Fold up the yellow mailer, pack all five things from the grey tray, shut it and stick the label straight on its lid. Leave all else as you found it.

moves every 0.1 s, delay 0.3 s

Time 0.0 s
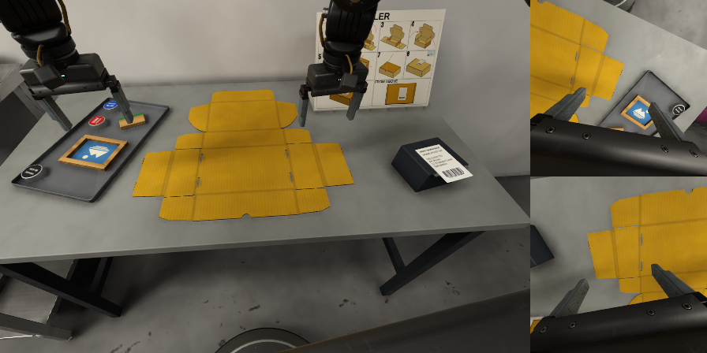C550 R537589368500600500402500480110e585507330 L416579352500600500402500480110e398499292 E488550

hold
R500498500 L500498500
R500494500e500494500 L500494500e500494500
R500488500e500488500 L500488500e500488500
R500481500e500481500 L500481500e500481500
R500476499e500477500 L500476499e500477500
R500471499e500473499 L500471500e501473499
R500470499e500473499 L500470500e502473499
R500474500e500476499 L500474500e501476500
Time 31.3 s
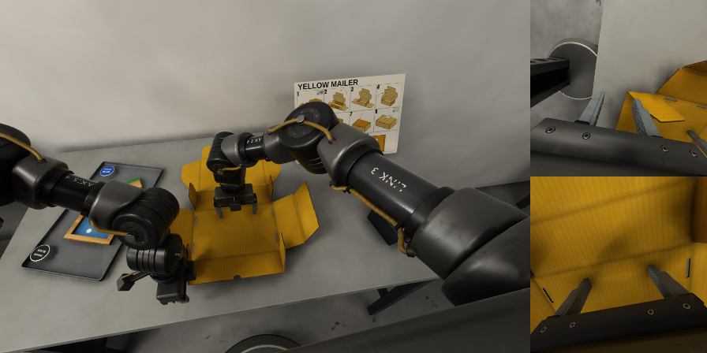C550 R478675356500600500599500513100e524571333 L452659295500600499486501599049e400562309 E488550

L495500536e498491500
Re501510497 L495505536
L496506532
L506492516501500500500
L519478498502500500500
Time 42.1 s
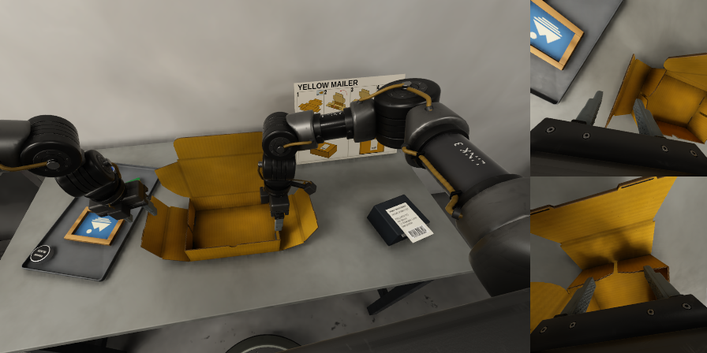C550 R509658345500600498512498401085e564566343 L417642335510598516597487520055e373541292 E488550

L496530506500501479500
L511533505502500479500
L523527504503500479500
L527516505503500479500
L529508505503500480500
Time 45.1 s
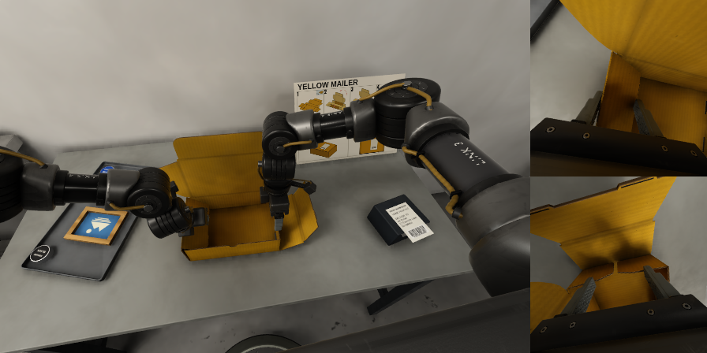C550 R509657345500600498512498401085e564565343 L448665344497588548599497511055e395570306 E488550

hold
hold
L497504502500501501460
L496505501500501501460
L495505501500500500460
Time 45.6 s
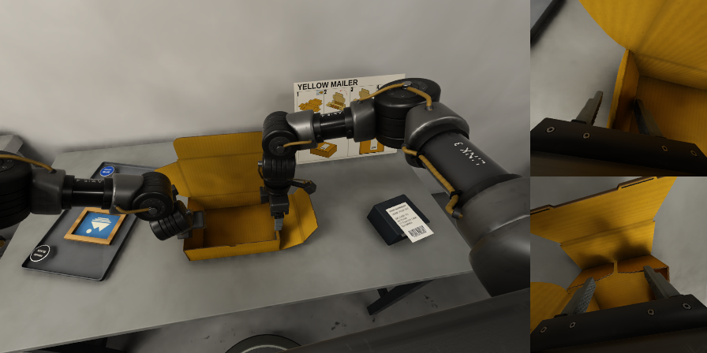C550 R509657345500600498512498401085e564565343 L445669345495588546599500512055e396573306 E488550

L495505501
L493504501501500501460
hold
hold
L501503502
L501502502
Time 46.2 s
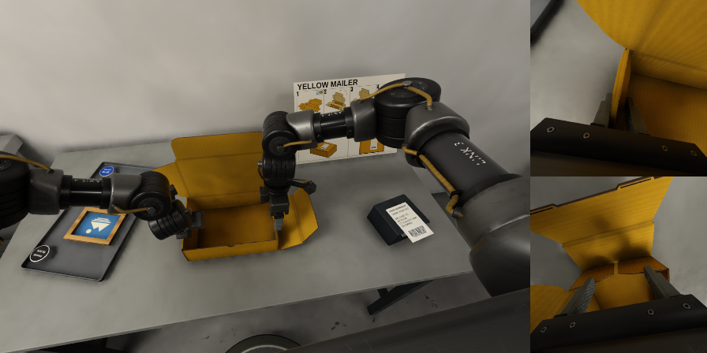C550 R509657345500600498512498401085e564565343 L444669344495589545599500512019e395573305 E488550

hold
hold
hold
L501505502501500500505
L501508502
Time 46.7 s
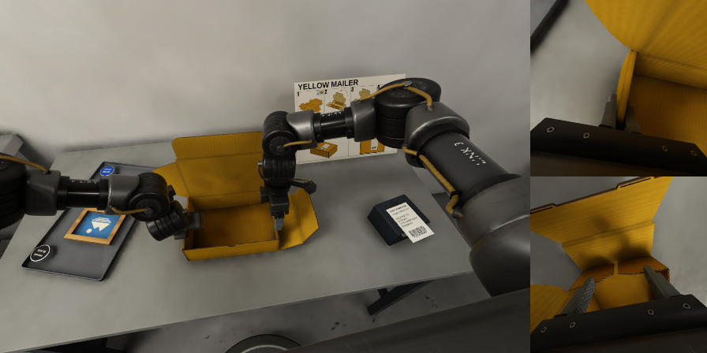C550 R509657345500600498512498401085e564565343 L443670344494589546599500512009e394573305 E488550

L501511502
L501514502
L501517501
L502519501
L501519501
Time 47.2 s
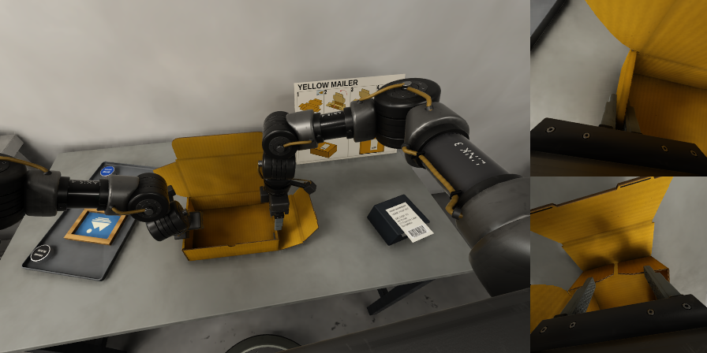C550 R509658345500600498512498401085e564566343 L443670345494588546599500512009e394573305 E488550

hold
L501516502502501500505
hold
hold
hold
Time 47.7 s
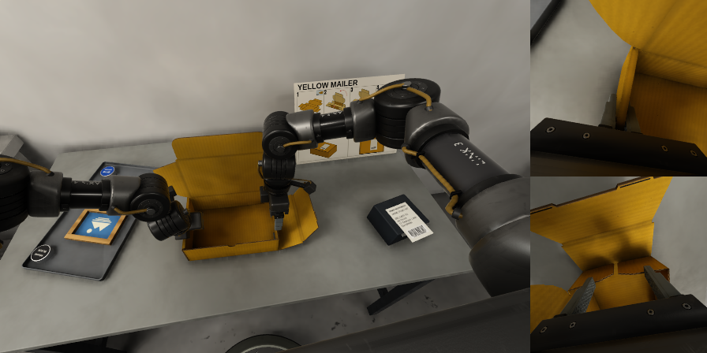C550 R509658345500600498511498401086e564566343 L443671345494589545599500512009e395574305 E488550

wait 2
R501491500499495500469e497481503 L501510502
R501477499499488500500e498469504 L501506502
R500471497500476500500e500464503 L501504502
R501477493501465500500
R505484494502458500500
R511488497503457501500 L501504502
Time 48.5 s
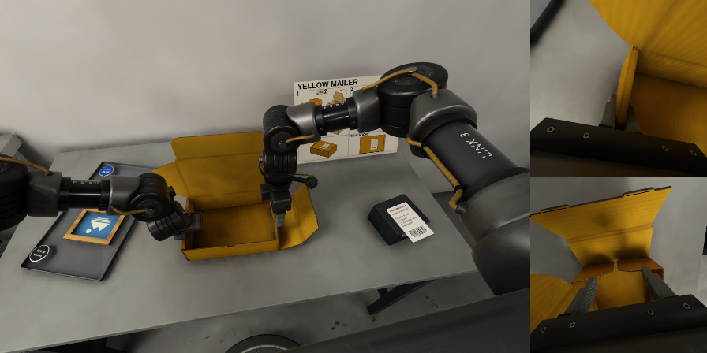C550 R509652344500600498522498402070e564559343 L443671344494589545599500512009e394574304 E488550

R521491504504456501500
R531493509506456501500
R541496515508457501500
R546498517509457502500
R550500520509459504500
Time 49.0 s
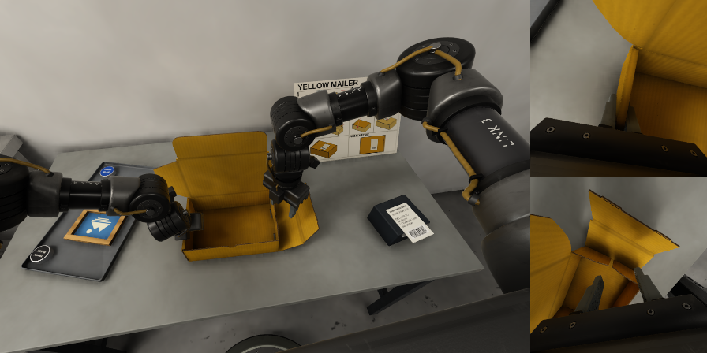C550 R515645343499600503580503439055e569550344 L443671344495589545599500512009e395574304 E488550

R548502519508463506500
R542508518504474510500
R536514516500484514500
R529520514496492517500
R520524512495496520500
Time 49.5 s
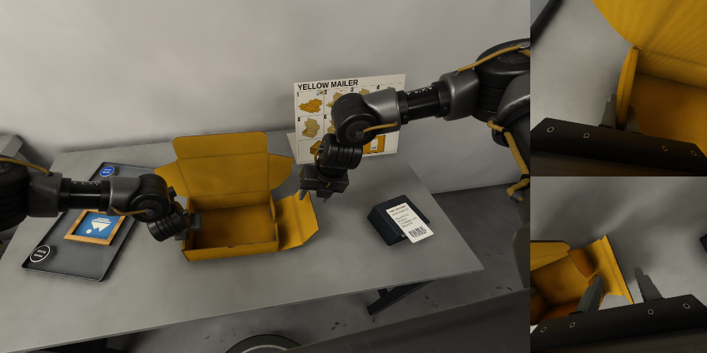C550 R537644351487598513599513502055e597548338 L443671344495589545599500511009e394574304 E488550

R503529507495499521500
R487532502496500522500
R475525498497500521500
R472515497498500521500
R471507497498501522500
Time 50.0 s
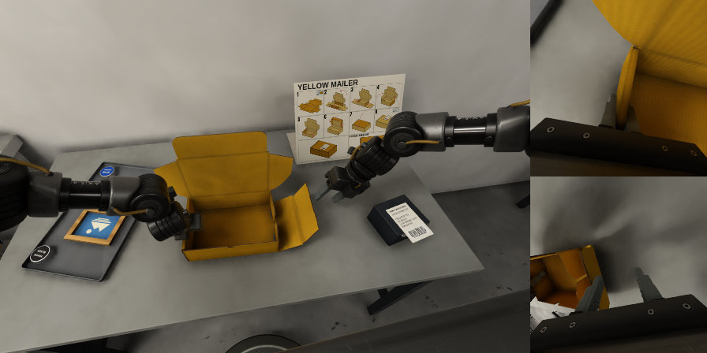C550 R546655356457590505590542511055e620559324 L443671344495589544599500511009e394574304 E488550

R472506497497501521500
R471506497497501520500
R470506497499501517500
R470506496501502512500
R469504496502503505500e490513503
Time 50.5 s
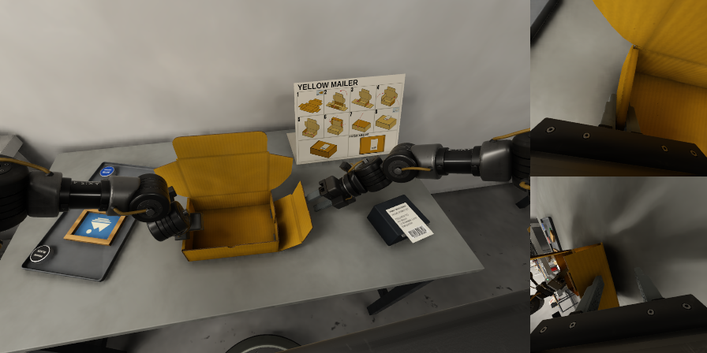C550 R534661355429570502570571508054e622573320 L443671344495589544599500511009e394574304 E488550

R470496495503504499500e490503507
R472489496505506495500
R473487496507507491500
R475489496509508488500
R478493497510508485500
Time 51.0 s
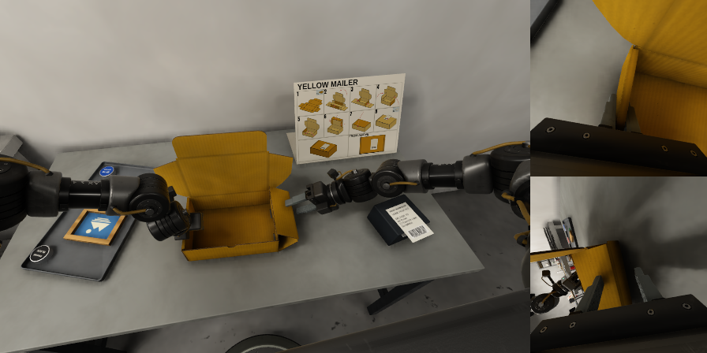C550 R521661353421561508561579508055e618581320 L443671344495589544599500511009e394574304 E488550

R480498497510507484500
R481501497510506482500
R482503498510505481500
R483505498509504480500
R484506498508503480500e442491527
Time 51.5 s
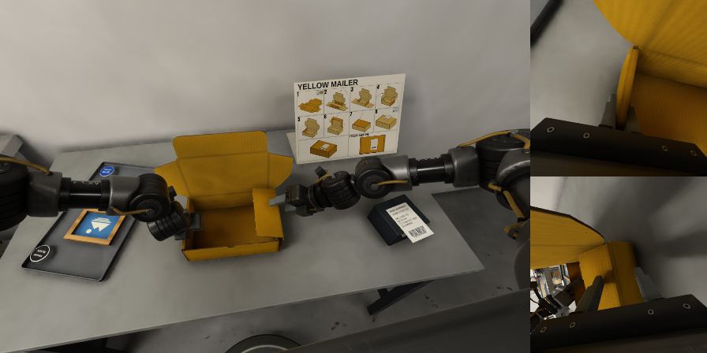C550 R510657352437573528577563510055e612579325 L443671344495589544599500511009e394574304 E488550

R486507498507502479500e435489526
R490509499506501479500e432489521
R494511501505501478500
R497513502504500478500
R501515503503500479500
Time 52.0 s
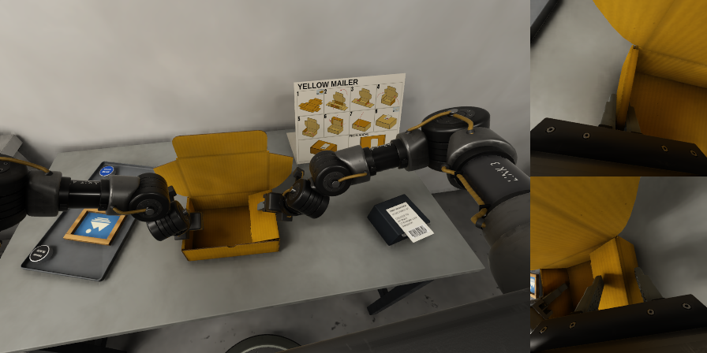C550 R503659351464584541593535512055e590576336 L443671344495589544599500511009e394573304 E488550

R504517504502500481500
R509520505501501487500
R512520505
R510514504
hold
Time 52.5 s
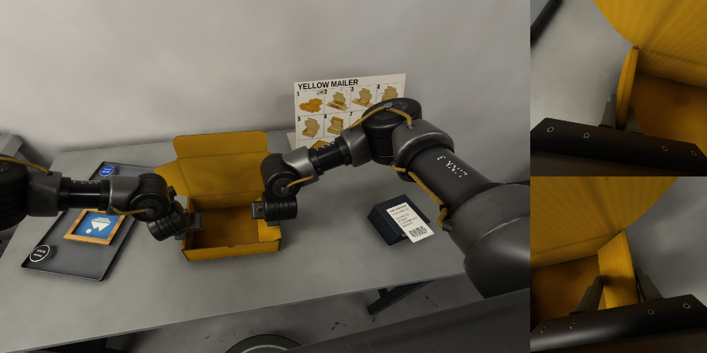C550 R503665351491588546599503513055e562574341 L443671344495589545599500511009e395573304 E488550

R503504502
L500504502
hold
R503504502501499500460
R504504502501499500460
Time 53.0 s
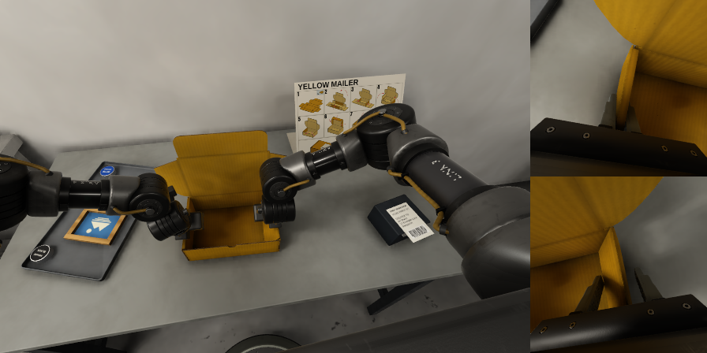C550 R506669352495589545599500511055e561577340 L443671344495589545599500511009e395573304 E488550

R505505502501499500460
R506505503502499500460
R507505503502499499467
R504504503
hold
R499503502
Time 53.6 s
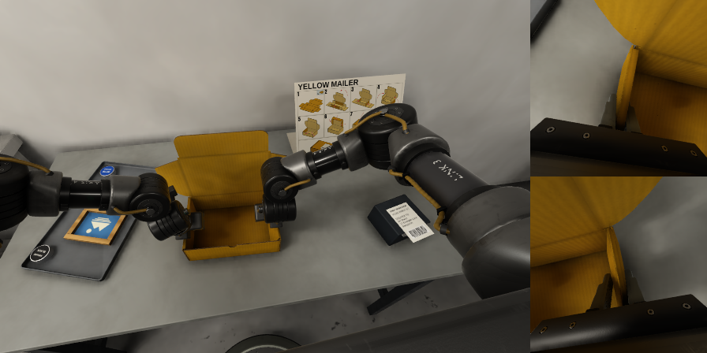C550 R507669352495589545599500511017e561577340 L444671344495589545599500511009e395573304 E488550

hold
R499502501
hold
R499502501
hold
